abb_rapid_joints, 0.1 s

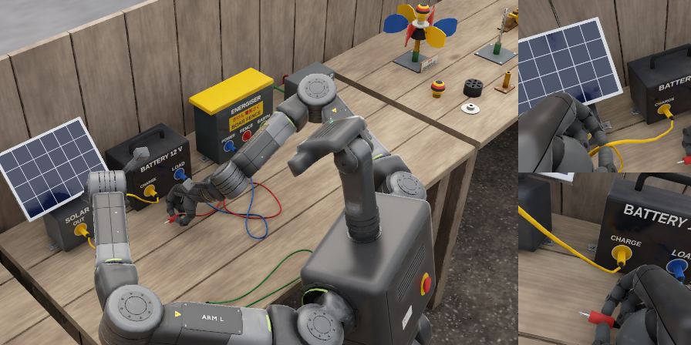R joints 123 29 -116 111 -129 64 -50, 585 -58 31, 23 36 -90, 90 -43 6, 1, tips 18 34 106, 19 56 108, 6 43 69, -10 40 61, -21 40 56. L joints 124 39 -97 87 101 -52 44, 622 82 187, -4 -43 -90, -97 25 -7, 0, tips 18 -38 106, 19 -53 108, 6 -45 63, -10 -43 56, -22 -42 51. Torso joints 154. Base. Camera -245 975 1236, 38 -68 -63, -87 -49 0
T_ROB_R: MoveAbsJ [122.8,29.3,-115.9,111.4,-128.8,64.4,-50.0], vmax, fine, tool0;
T_ROB_R: g_MoveTo 0.7;
T_ROB_R: Set_thumb [17.9,34.1,106.1];
T_ROB_R: Set_index [19.1,56.4,108.1];
T_ROB_R: Set_middle [6.5,43.2,69.4];
T_ROB_R: Set_ring [-9.6,40.1,61.1];
T_ROB_R: Set_little [-20.8,39.9,55.6];
T_ROB_L: MoveAbsJ [124.5,39.0,-96.6,87.2,100.6,-51.6,43.7], vmax, fine, tool0;
T_ROB_L: g_MoveTo 0.0;
T_ROB_L: Set_thumb [18.3,-38.0,106.1];
T_ROB_L: Set_index [18.9,-52.7,108.3];
T_ROB_L: Set_middle [6.5,-44.8,62.5];
T_ROB_L: Set_ring [-9.9,-42.6,55.6];
T_ROB_L: Set_little [-21.8,-41.7,50.8];
Set_torso [154.4];
Set_base [0.0,0.0,0.0];

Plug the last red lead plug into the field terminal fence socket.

T_ROB_R: MoveAbsJ [130.2,34.6,-114.1,113.5,-119.2,67.4,-54.7], vmax, fine, tool0;
T_ROB_R: g_MoveTo 0.0;
T_ROB_R: Set_thumb [18.1,37.7,104.5];
T_ROB_R: Set_index [19.6,50.9,105.9];
T_ROB_R: Set_middle [6.5,43.2,66.4];
T_ROB_R: Set_ring [-9.6,40.1,59.3];
T_ROB_R: Set_little [-20.8,39.8,53.6];
T_ROB_L: MoveAbsJ [124.5,38.9,-96.6,87.1,100.6,-51.6,43.6], vmax, fine, tool0;
T_ROB_L: g_MoveTo 0.2;
T_ROB_L: Set_thumb [18.9,-48.5,100.5];
T_ROB_L: Set_index [21.7,-41.1,101.0];
T_ROB_L: Set_ring [-10.4,-42.1,55.7];
T_ROB_L: Set_little [-21.4,-41.4,51.3];
Set_torso [153.2];
